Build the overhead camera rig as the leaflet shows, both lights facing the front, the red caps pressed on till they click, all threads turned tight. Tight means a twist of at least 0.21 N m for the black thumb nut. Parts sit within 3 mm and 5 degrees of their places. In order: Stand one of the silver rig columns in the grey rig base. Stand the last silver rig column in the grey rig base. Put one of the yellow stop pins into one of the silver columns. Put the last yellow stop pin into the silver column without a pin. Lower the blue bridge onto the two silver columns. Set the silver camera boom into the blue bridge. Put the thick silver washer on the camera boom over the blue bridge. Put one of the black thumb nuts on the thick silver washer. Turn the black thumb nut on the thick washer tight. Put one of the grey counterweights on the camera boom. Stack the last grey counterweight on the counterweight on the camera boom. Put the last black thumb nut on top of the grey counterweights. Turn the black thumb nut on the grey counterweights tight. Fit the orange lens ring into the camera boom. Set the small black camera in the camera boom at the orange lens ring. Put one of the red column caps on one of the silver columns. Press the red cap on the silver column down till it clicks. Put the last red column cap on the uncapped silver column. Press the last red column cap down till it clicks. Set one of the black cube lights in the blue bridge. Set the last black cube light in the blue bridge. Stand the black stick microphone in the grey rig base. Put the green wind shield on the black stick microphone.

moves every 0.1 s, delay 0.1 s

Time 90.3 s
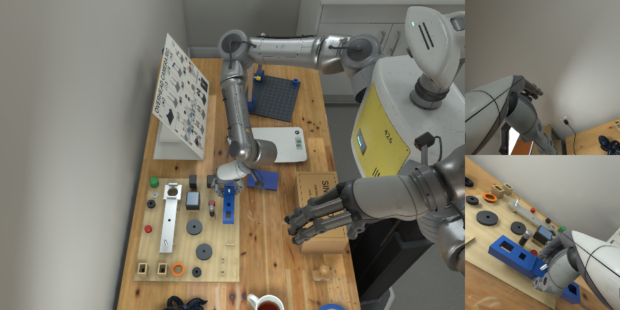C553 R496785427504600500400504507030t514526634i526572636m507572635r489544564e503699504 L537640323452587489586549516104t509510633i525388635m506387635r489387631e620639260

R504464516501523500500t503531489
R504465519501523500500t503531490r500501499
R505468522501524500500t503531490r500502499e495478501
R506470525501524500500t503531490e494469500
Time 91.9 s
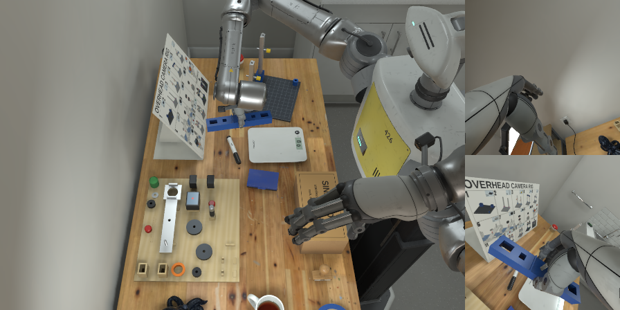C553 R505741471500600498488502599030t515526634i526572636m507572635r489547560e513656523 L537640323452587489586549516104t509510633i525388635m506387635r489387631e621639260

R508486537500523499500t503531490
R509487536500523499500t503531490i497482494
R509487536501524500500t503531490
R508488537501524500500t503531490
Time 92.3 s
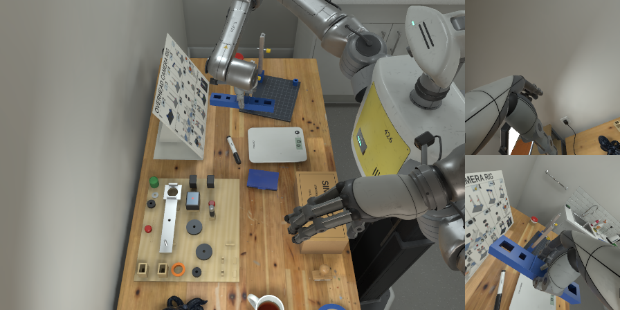C553 R508736487500600498522502598030t515526634i526572636m507572635r489547560e526653535 L537640324452587489586549516104t509510633i525388635m506387635r489387631e620639260

R508489537501523500500t503531490
R509490537501523500500t503531490
R509490537501523500500t503531490
R509490537501523500500t503531490
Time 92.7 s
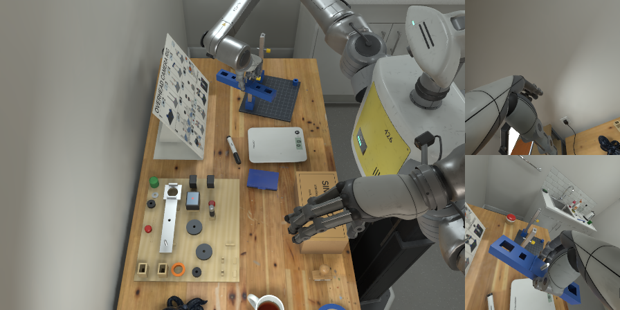C553 R511731503500600499554501584030t515526634i525572636m506572635r489547560e541650545 L537640324452587489586549516104t509510633i525388635m506387635r489387631e620639260

R509491536500523500500t503531490
R509492536500523499500t503531490
R508493537501523499500t503531490
R508494537501523500500t502531490
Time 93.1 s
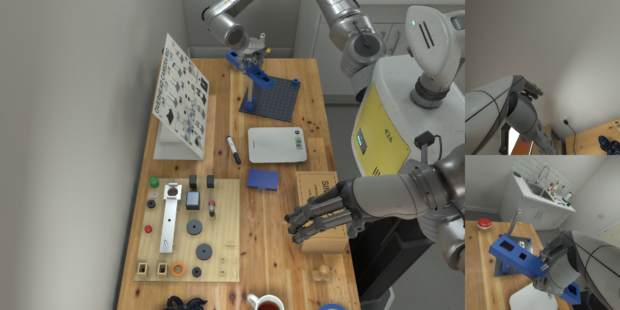C553 R514728519500600499580501560030t515526634i525572636m506572635r489547560e555649551 L537640324452587489586549516104t509510633i525388635m506387635r489387631e620639260

R509495537501523500500t502531490
R510495537501523500500t502531490
R510497538501523500500t502531490
R509498538501523500500t502531490m500487495
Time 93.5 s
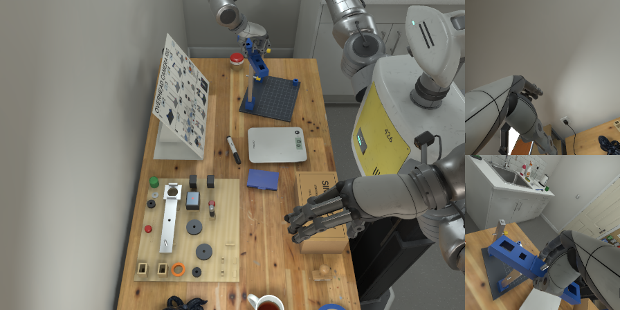C553 R517726535500600499596500530030t515526634i525572636m506572635r489547560e565648554 L537640324452587489586549516104t509510633i525388635m506387635r489387631e620639260

R509500537501523500500t502531490
R508503536500522500500t502531490
R508508533500522500500t502531490
R508513529501521500500t502531490
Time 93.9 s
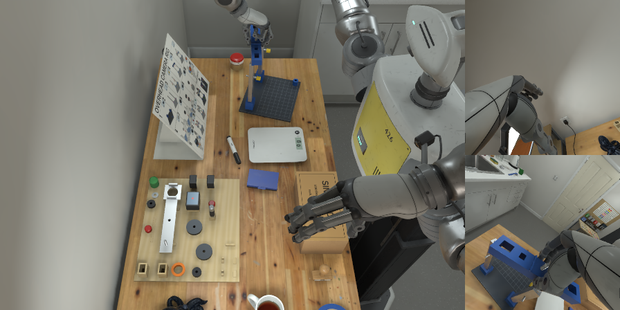C553 R520727551501600499600499496030t515526634i525572636m507572635r489547560e571647555 L537640324452587489586549516104t509510633i525388635m506387635r489387631e620639260

R506515518501514500500t502531490
R503514507501507501500t502531490
R502508501t502531490
Rt502531490
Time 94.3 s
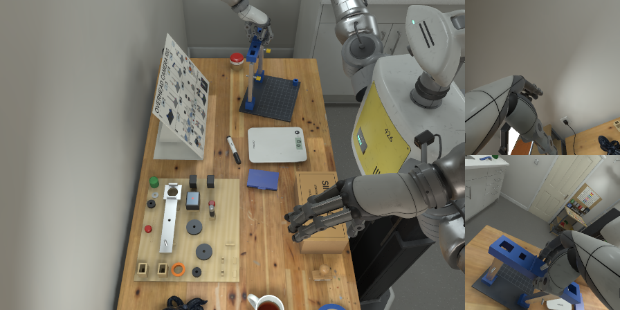C553 R522734560501600499596499474030t515526634i526572636m507572635r489547560e571648555 L537640324452587489586549516104t509510633i525388635m506387635r489387631e620639260

R501498498500500500500t502531490
Rt502531490
Rt502531489
Rt502531489
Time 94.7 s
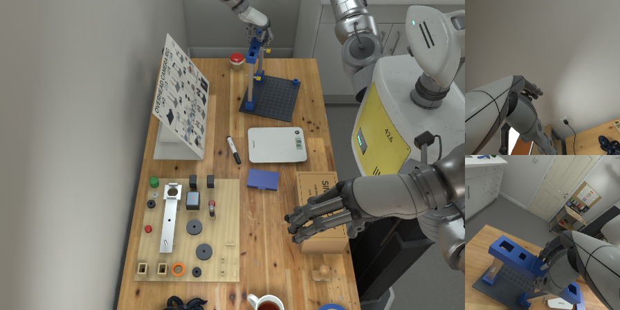C553 R522734560501600500596499473030t515526634i526572636m507572635r489547560e570649555 L537640324452587489586549516104t509510633i525388635m506387635r489387631e620639260

Rt502531490
R502498498t502531490
R502498497t502531490
Rt502531490
Rt502531490
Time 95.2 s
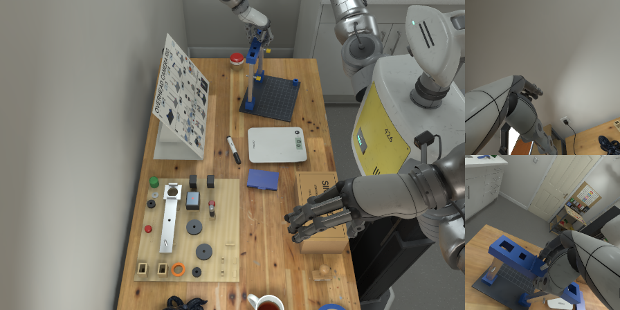C553 R522734560501600500596499473030t515526634i526572636m507572635r489547560e570649555 L537640324452587489586549516104t509510633i525388635m506387635r489387631e620639260

Rt502531490
Rt502531490
R502499499t502531490
R502501499t502531490
R502503499t502531490
R502504499t502531490
R503504499t502531490
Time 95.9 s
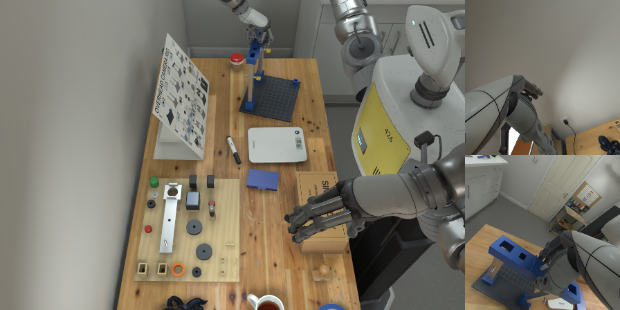C553 R522736560501600500596499473030t515526634i526572636m507572635r489547560e570649555 L537640324452587489586549516104t509510633i525388635m506387635r489387631e620639260

R502504499t502531490
R502504499t502531490
R502504499t502531490
R502503499t502531490
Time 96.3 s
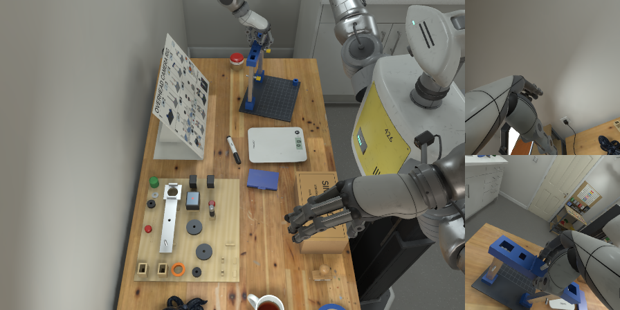C553 R523738560501600500596499473030t515526634i526572636m507572635r489547560e569649555 L537640324452587489586549516104t509510633i525388635m506387635r489387631e620639260

R502503499t502531490
R501504499t502531490
R501504499t502531489
R501504499t502531489
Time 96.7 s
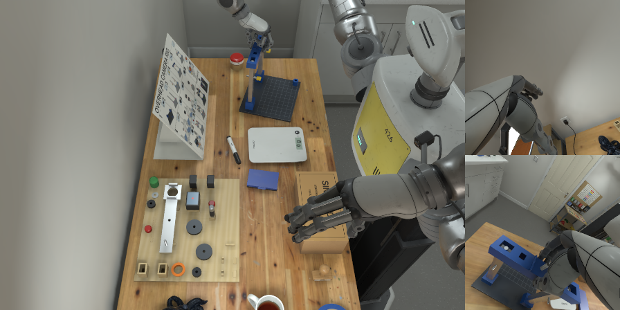C553 R523740560501600500596499473030t515526634i526572636m507572635r489547560e569650555 L537640324452587489586549516104t509510633i525388635m506387635r489387631e620639260

R502504499t502531490
R502504499t502531490
R501504499t502531490
R501504499t502531490
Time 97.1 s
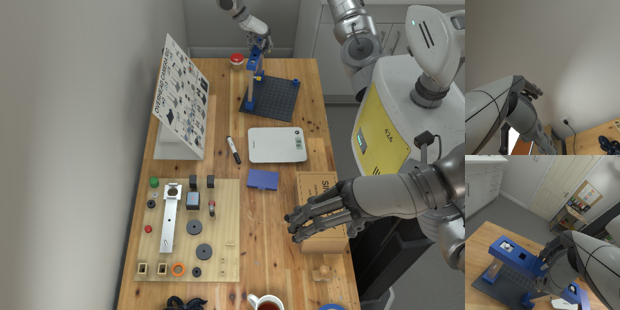C553 R523743560501600500596499473030t515526634i526572636m507572635r489547560e568651555 L537640324452587489586549516104t509510633i525388635m506387635r489387631e620639260

R501504498t502531490
R502503498t502531490
R502503499t502531489
R502504499t502531489
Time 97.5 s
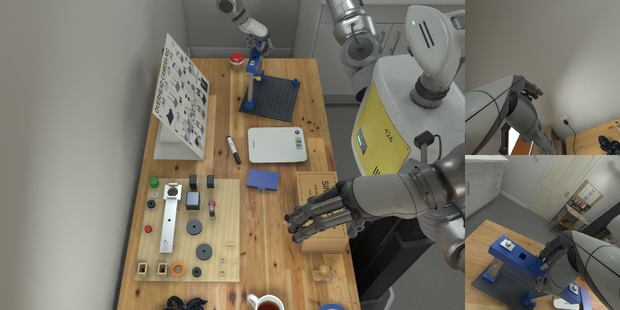C553 R523746560501600500596499473030t515526634i526572636m507572635r489547560e567651555 L537640324452587489586549516104t509510633i525388635m506387635r489387631e620639260

R501504499t502531490
R501504499t502531490
R501504499t502531490
R502504499t502531490
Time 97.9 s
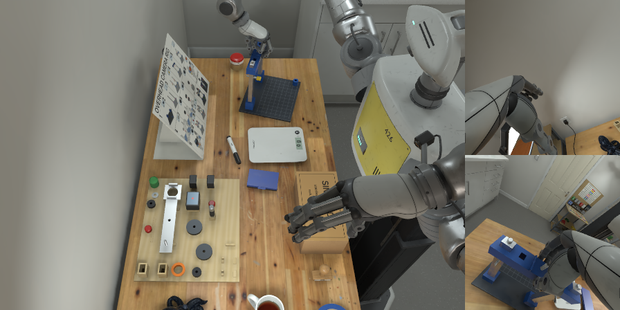C553 R523748560501600500596499473030t515526634i526572636m507572635r489547560e565652555 L537640324452587489586549516104t509510633i525388635m506387635r489387631e620639260

R502504499t502531489
R502504499t502531489
R501504499t502531490
R501503499t502531490
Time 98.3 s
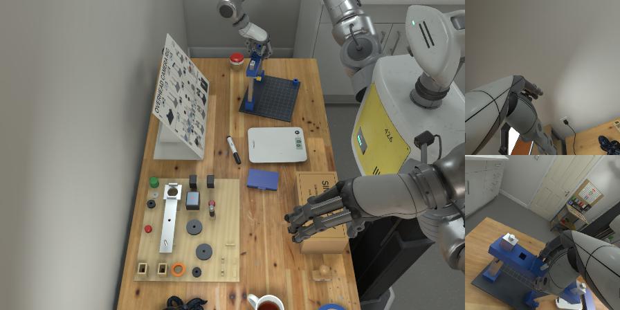C553 R523751560501600500596499473030t515526634i526572636m507572635r489547560e564653555 L537640324452587489586549516104t509510633i525388635m506387635r489387631e620639260

R501503499t502531490
R501504499t502531489
R502504499t502531489
R502504499t502531490
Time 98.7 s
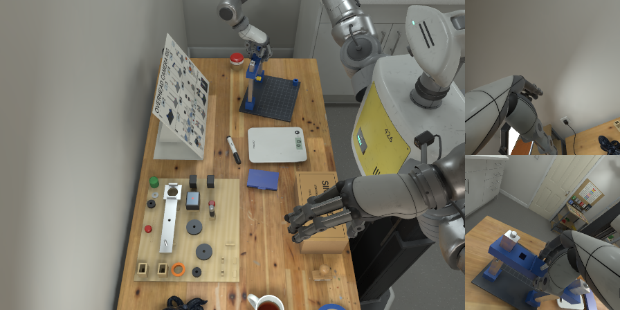C553 R523753560501600500596499473030t515526634i526572636m507572635r489547560e563654555 L537640324452587489586549516104t509510633i525388635m506387635r489387631e620639260

R501504499t502531490
R501503499t502531490
R501498499t502531489
Rt502531489
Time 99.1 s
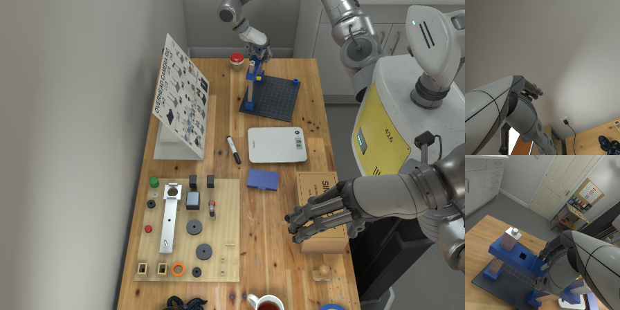C553 R523755560501600500596499473030t515526634i525572636m507572635r489547560e563655555 L537640324452587489586549516104t509510633i525388635m506387635r489387631e620639260

Rt502531489
Rt502531489
Rt502531490
Rt502531490
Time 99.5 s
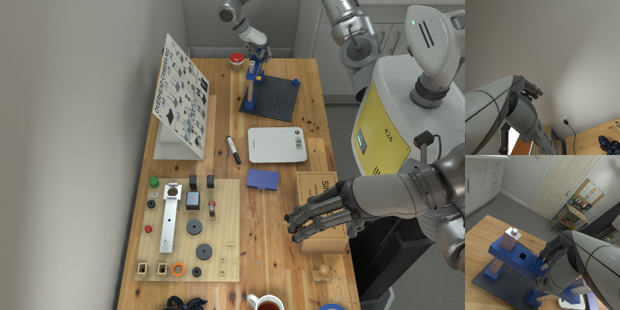C553 R523754560501600500596499473030t515526634i525572636m507572635r489547560e563655555 L537640324452587489586549516104t509510633i525388635m506387635r489387631e620639260

R502499499t501522494i499488496m499491497
Rt500507499i500496499m500497499
R501499499t500499500i500501500m500501500
hold
Ri499501500m500501500
Rt500500499i500501500m500501500
Rt500498500i500503500m500503500
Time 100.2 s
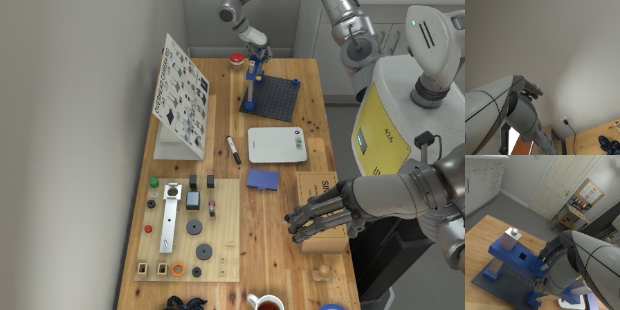C553 R523754560501600500596499473035t514523634i525574636m507574635r489547560e563655555 L537640324452587489586549516104t509510633i525388635m506387635r489387631e620639260

Rt499494500i500509500m500508500r500498504
Rt499492500i500511499m500510500r500499505
Rt499491500i500511499m500511500r500499506
Rt499491500i500510500m500511500r500499506
Rt499492500i500509500m500509500r500499505
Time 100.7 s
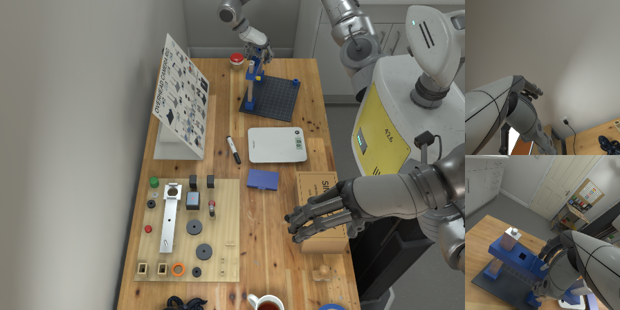C553 R523755560501600500596499473053t513516634i526585635m507584635r489546565e563655555 L537640324452587489586549516104t509510633i525388635m506387635r489387631e620639260

Rt499495500r500498504
hold
hold
Rr500500501
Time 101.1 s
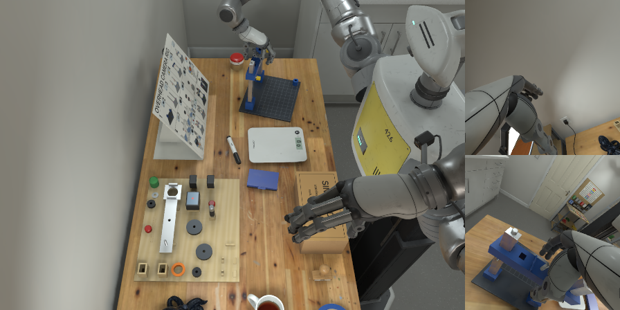C553 R523755560501600500596499473069t512508634i526594635m507593635r489543571e563655555 L537640324452587489586549516104t509510633i525388635m506387635r489387631e620639260

R501496499
R501487499
R501477498
R500469495500497500500
R497467489500493500500
